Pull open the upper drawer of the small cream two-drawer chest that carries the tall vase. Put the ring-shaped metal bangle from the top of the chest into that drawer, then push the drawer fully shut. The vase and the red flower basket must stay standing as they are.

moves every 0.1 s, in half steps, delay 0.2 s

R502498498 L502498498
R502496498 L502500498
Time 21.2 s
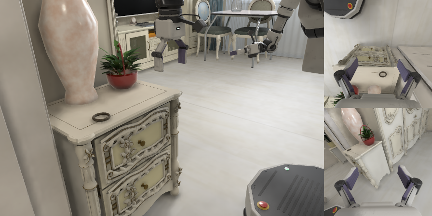C524 R600581615402514486491528595096e673500603 L506550435500600500434500425096e539463370

R502490500e496494500 Le494494506
R500482500e494486500 Le490488505
R500474500e494478500 L502500498e488484507
R502468498e496472500 Le485482509
R502462498e496466500 Le483478509
R502458498e494462500 Le481474511
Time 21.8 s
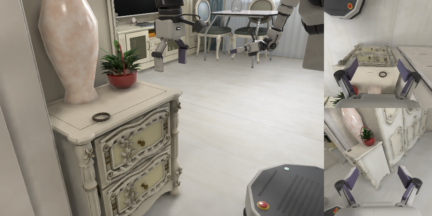C524 R600578615402514486491528595096e673497603 L506550434500600500434500425096e537462370

R500458500e494462500 Le481472513
R500458500e494462500 Le481472513
R502460498e494464500 Le483472513
R502462498e496466500 Le485472513
R502468498e496472500 L502496498e487476513
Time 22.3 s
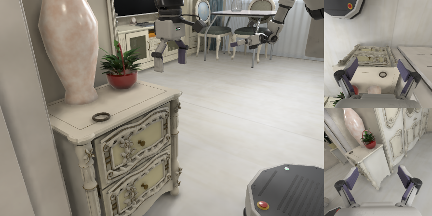C524 R600568615402514486491528595096e673487603 L506550434501600500434500425096e533456372

R502474500e496480500 Le491480512
R502482500e496486500
hold
hold
hold
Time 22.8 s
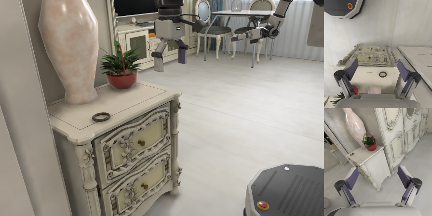C524 R600561615402514486491528595096e673480603 L506550434500600500434500425096e530452373

hold
L500504502502494496500
L498510504504488492500
L494520508505480488500
L491526510507472484500
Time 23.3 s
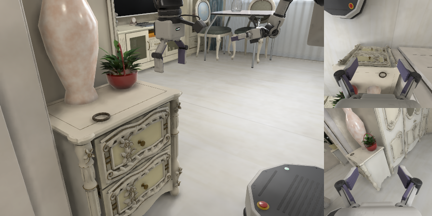C524 R600561615402514486491528595096e673480603 L506551435502600501436502423096e530452374

L491528514507468480500
L491530514509468480500
L491532514509468480500
L491532514509466480500
L491532516509466480500
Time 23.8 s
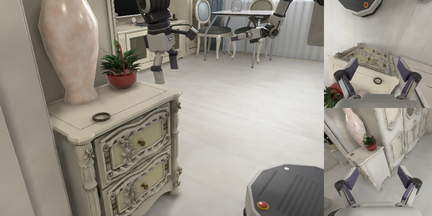C524 R600561615402514486491528595096e673480603 L504558438516598509459515410096e526453381

L493534516507466480500
L493534516507466482500
L495534516507466482500
L495534514507466482500
L495536514507464482500
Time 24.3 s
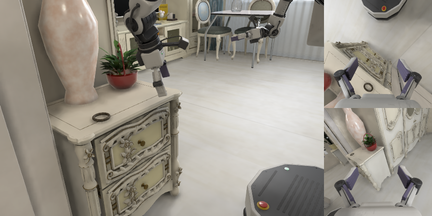C524 R600561615402514487491528595096e673480603 L501567443529593522492525404096e520458388

L495536516507464484500
L495536516507466484500
L497536516505466484500
L497538516505464482500
L497536514505464482500
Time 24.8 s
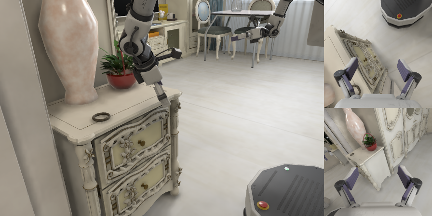C524 R600561615402514487491528595096e673480603 L499577447534587537525529408096e515465394

L497536514507464484500
L497536516507464484500
L497536516505464484500
L497536516505464484500
L497536516505464484500
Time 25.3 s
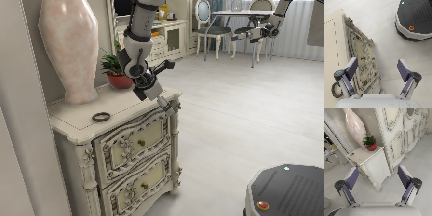C524 R600561615402514487491528596096e673480603 L498587451533580551557526422096e511474400

L495536516505464486500
L495536516505462486500
L495536516507462486500
L495534516507462486500
L495534516507462486500
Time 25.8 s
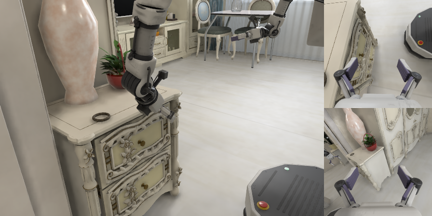C524 R600561615402514486491528595096e673480603 L496597456525573563582518446096e509483407

L493534516505462488500
L493534516505464488500
L491534514505464488500
L491536514507462490500
L491534514507460490500
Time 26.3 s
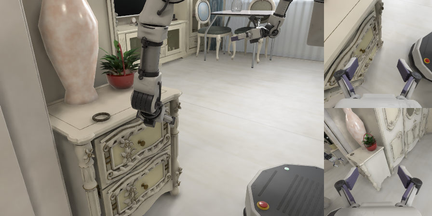C524 R600561615402514486491528595096e673480603 L494607460511568572597509476096e508493413

L491534514507460490500
L491534514505460490500
L493536514504462492500
L493536514506462492500
L495534514506460492500
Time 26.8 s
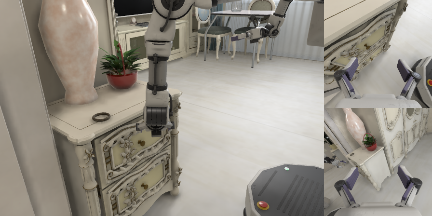C524 R600561615402514486491528595096e673480603 L491617463492565575599500511096e508503421

L495532514506460492500
L497532512506460494500
L499532512508462494500
L503532514508460494500
L505532514508460494500
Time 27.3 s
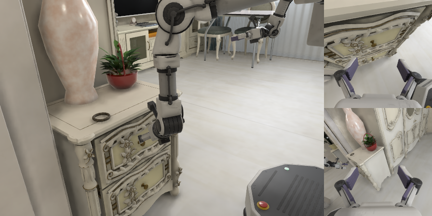C524 R600561615402514486491528595096e673480603 L489626466471563572590492543096e510513430

L507530512508462494500
L507526512506466496500
L505520510506472496500
L504512508504480498500
L504506502
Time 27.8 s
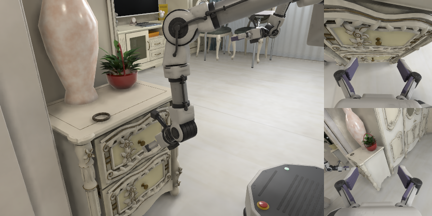C524 R600561615402514486491528595096e673480603 L490634469452560564571485569096e515523442

hold
hold
L500498500
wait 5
L489506513502500500460
L476516529502500498460
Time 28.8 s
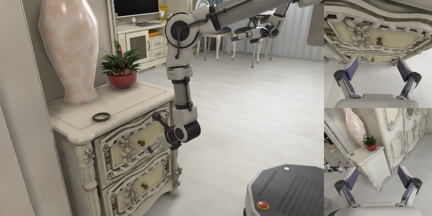C524 R600561615402514486491528595096e673480603 L490636470448560561567484573096e517525445

R500498498 L465528544502500498460
L459532552
L461528550
L468520540500498498460
L474514529500498498471
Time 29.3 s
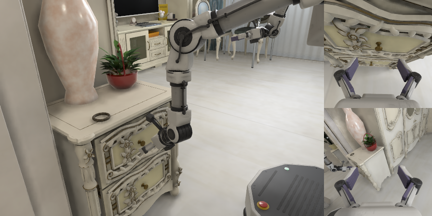C524 R600561615402514486491528595096e673480603 L483641478449559562567482572092e521531449

L479508523
L489504511
L496500504
hold
hold
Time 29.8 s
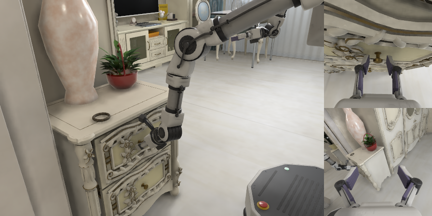C524 R600561615402514486491528595096e673480603 L477645486449560562566481572044e524536451

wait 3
L500498498500500500460
L500498498500500500460
L500498498500500500460
L502498498500500500467
hold
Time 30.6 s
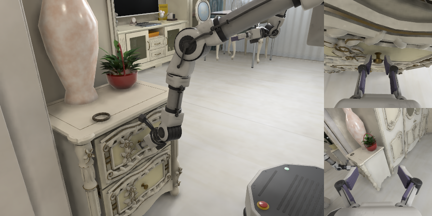C524 R600561615402514486491528595096e673480603 L477645486449560562566481573025e524536451

hold
L506498492
L521498481
L538498464
L555498451
L563498444
L565500442
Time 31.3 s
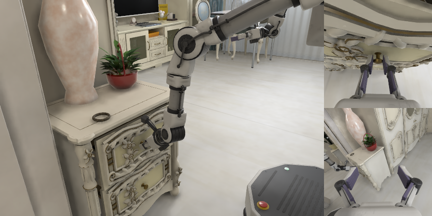C524 R600561615402514486491528595096e673480603 L481645483449559562566481573025e523535450

L565500442
L567500442
L568500440
L568500440
L567500442
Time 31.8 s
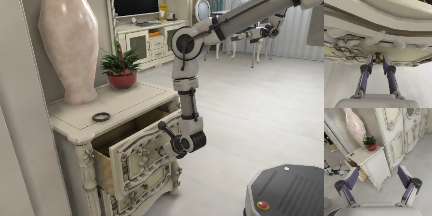C524 R600561615402514486491528595096e674480603 L497645468449559562566481573025e522535446

L567500442
L567500442
L567500442
L559500449
L546500463
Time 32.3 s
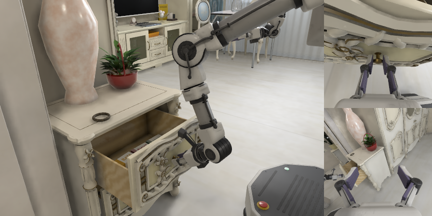C524 R600561615402514486491528595096e673480603 L514645454449559562566481573025e522539440

L529500476
hold
hold
hold
L502502500500500500540
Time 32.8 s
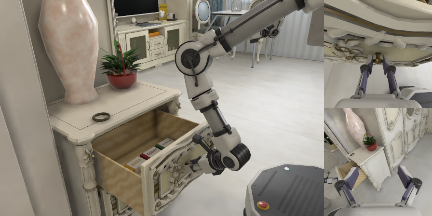C524 R600561615402514486491528595096e673480603 L524645445449559562566481573025e524544436

L502502500500500500540
L500500500500500500540
L500498500500500500540
L500498498500500500522
hold
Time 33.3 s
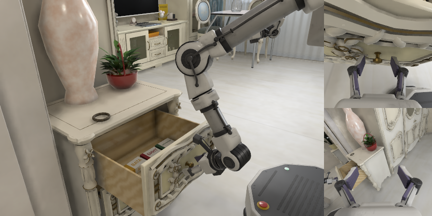C524 R600561615402514486491528595096e673480603 L524645445449560562566481573071e524544436

L500496498
L504480492
L511460485
L511436479498502502500
L509418476496504504500
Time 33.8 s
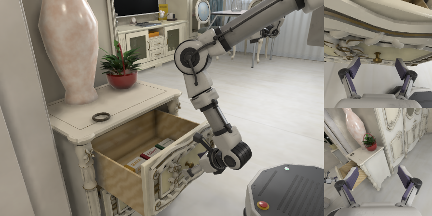C524 R600561615402514486491528595096e673480603 L525642444449560562566481573088e523543436

L501402478494506506500
L491398483492510508500
L478400491489512509500
L466404496489512509500
L448420507492512508500
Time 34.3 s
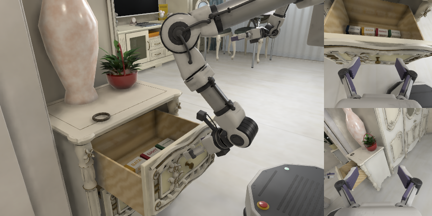C524 R600561615402514486491528595096e673480603 L525620439449562560570489571088e512524422

L431438518496512504500
L414458527496510502500
L404470533496508502500
L398476536498508500500
L394478538498508500500
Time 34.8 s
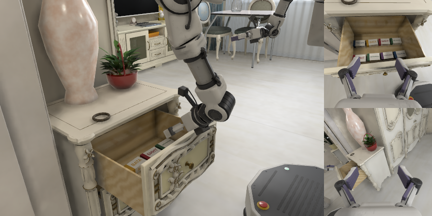C524 R600561615402514486491528595096e673480603 L508604443452564560577497564088e509498399

L394478538496508500500
L394478538496508500500
L394478540496508500500
L394480538498508500500
L394480538498508500500
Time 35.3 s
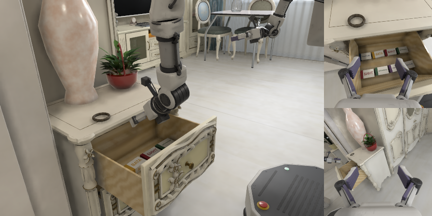C524 R600561615402514486491528595096e673480603 L480599453457566562581498558088e509487403

L396480538496506500500
L400480538496506500500
L406480537496506500500
L426486528498506500500
L451490519
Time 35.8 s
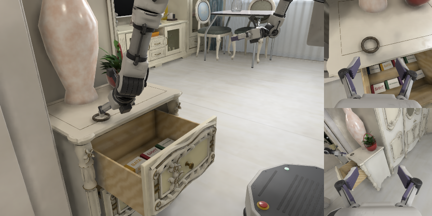C524 R600561615402514487491528595096e673480603 L453594463462568563585499552088e508487416

L478494507
L496496502500500502500
hold
hold
L502500500
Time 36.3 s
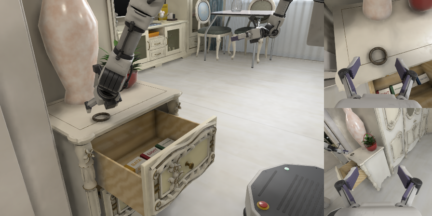C524 R600561615402514486491528595096e673480603 L444593466463568563586499550088e508491422

L500506504
L497516512
L493526518
L489534523
L487534525
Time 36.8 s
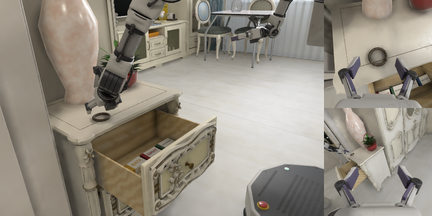C524 R600561615402514486491528595096e673480603 L443595468463568563586500550088e508493424

L491530520
L495522514
L495518512
L498512508
L500506502
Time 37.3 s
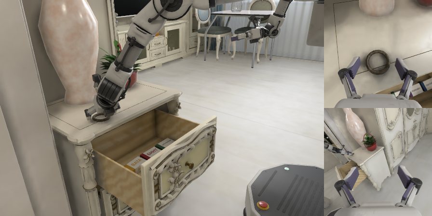C524 R600561615402514486491528595096e673480603 L440603473464568563587499550088e509504431

hold
hold
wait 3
L504496498
hold
hold
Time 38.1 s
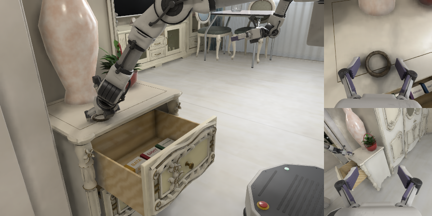C524 R600561615402514486491528595096e674480603 L440605474463568563586500550088e510507432

hold
L502498500500500500466
hold
hold
L502498498
hold
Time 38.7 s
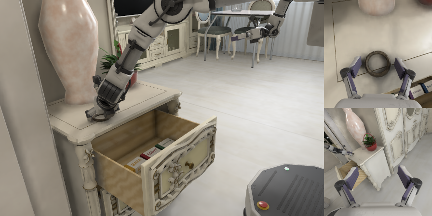C524 R600561615402514486491528595096e673480603 L440605474463568563586500550076e510506432

hold
L504492496
L506474492
L513456489498500500500
L527448486496500498500
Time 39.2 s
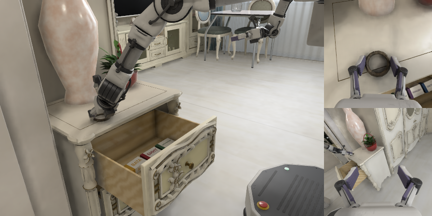C524 R600561615402514486491528595096e673480603 L440603474463568563586500550064e509506432

L545456485496498496500
L561476485494498494500
L579492488492496492500
L597500488491494489500
L611504486491492489500
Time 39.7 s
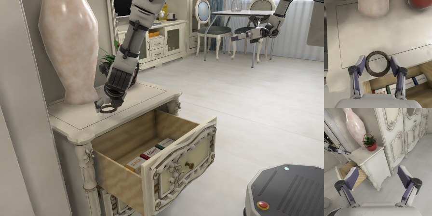C524 R600561615402514486491528595096e673480603 L450594470464571560585500552064e508489426

L613504484491492489500
L605512488491494489500
L597524493492496492500
L584540503494496494500
L570556510496496496500
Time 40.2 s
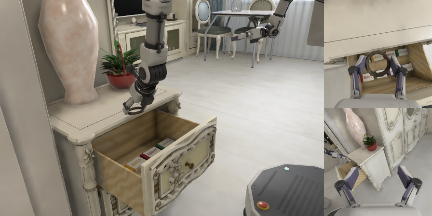C524 R600561615402514486491528595096e673480603 L476596468466578552581497558064e509478422

L551560513
L535550512498500498500
L518530507
L508512502
hold
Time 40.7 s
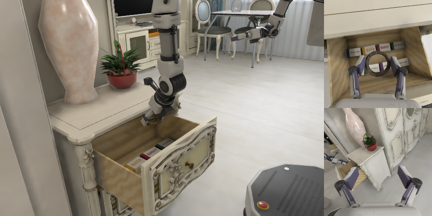C524 R600561615402514486491528595096e673480603 L489609470467581549580497560064e510486435

hold
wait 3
L500500500
hold
L500498498
hold
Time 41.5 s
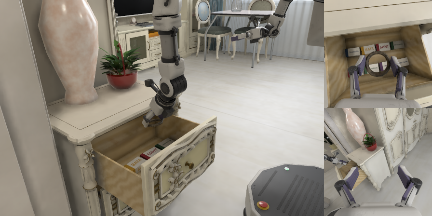C524 R600561615402514486491528595096e673480603 L490610471467581549580497560064e510488436

hold
L500516500498498500500
L498538502496494498500
L494564504492492496500
L492582506488488493500
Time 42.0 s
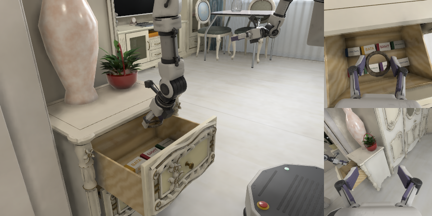C524 R600561615402514486491528595096e673480603 L489612471467581548580497561064e510489437

L492596506484486493500
L492600508484486493500
L492600508486488493500
L494598506490490495500
L494592504494492498500
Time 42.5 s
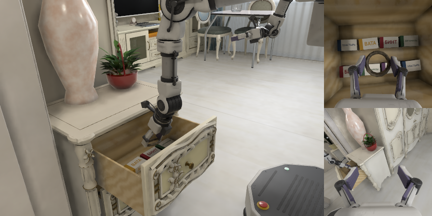C524 R600561615402514487491528595096e673480603 L487636473468588535573499568064e515507450

L494586504
L494568506
L496552504
L496538502
L498532500
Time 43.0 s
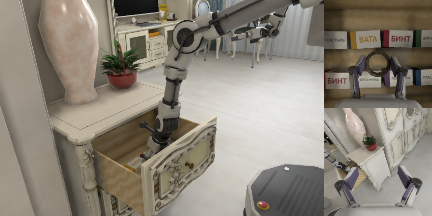C524 R600561615402514487491528595096e674480603 L485657475469590531570500572064e523531454

L496528502
L498526502
L498514500
hold
hold
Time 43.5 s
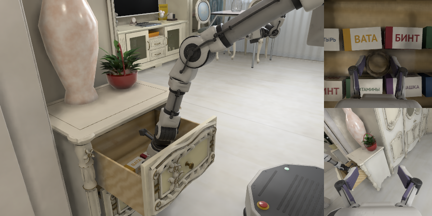C524 R600561615402514486491528595096e673480603 L484665475469590531570500572064e528542452

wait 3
L504498498
hold
L504498498
hold
hold
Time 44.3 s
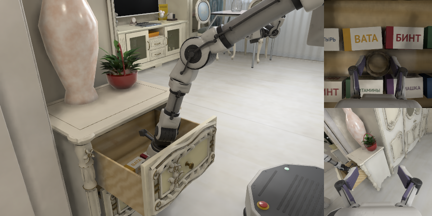C524 R600561615402514486491528595096e673480603 L484665475469590531570500572064e529543452

L504498498500500500516
hold
hold
hold
L502488498
L504470496
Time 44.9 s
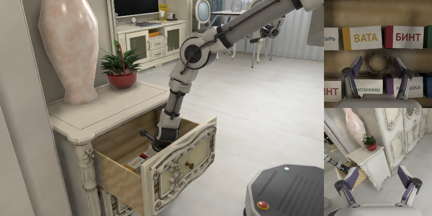C524 R600561615402514486491528595096e673480603 L484666475469590531570500572080e529543452

L506448494
L508432492
L511418491
L513406491
L515400489504504500500
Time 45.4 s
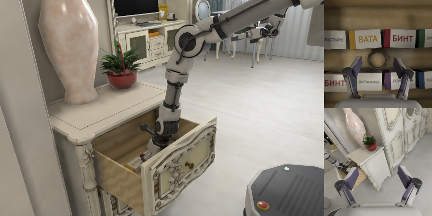C524 R600561615402514486491528595096e673480603 L485657474468590531570500572080e523532454

L517398485508508502500
L521398483510510505500
L523398483514512507500
L523400483516514507500
L521404481514514507500
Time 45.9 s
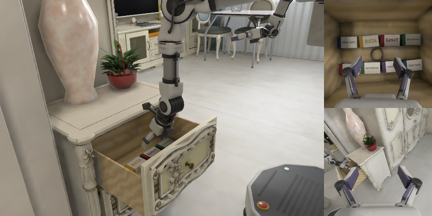C524 R600561615402513486491528595096e673480603 L489632471467588535572499569080e514506450

L517418485512512507500
L513440489510510505500
L508464494
L504484498504502500500
L502496498
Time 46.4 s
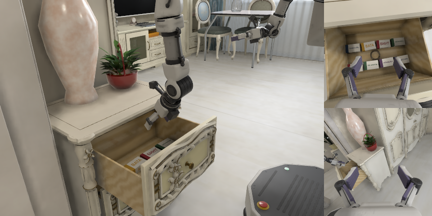C524 R600561615402513486491528595096e673480603 L494610467466581547579498561080e510488434

hold
hold
hold
hold
L500498500
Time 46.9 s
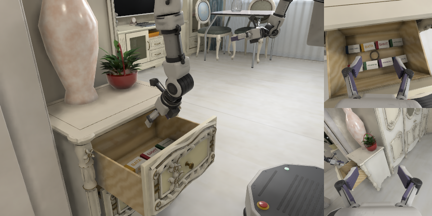C524 R600561615402514486491528595096e673480603 L494608467466580549580497560080e509487432

L498500500
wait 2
L502498498
hold
L504498496500500500460
L517496485502498502460
L534494472504496504460
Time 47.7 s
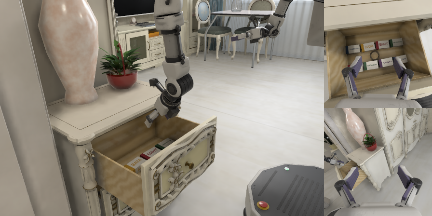C524 R600561615402514486491528595096e673480603 L494609467466580549580497560080e509487432

L557492451508492508460
L574492436509488511460
L584492427511486513500
L586492427513486513500
L582500433511488513500
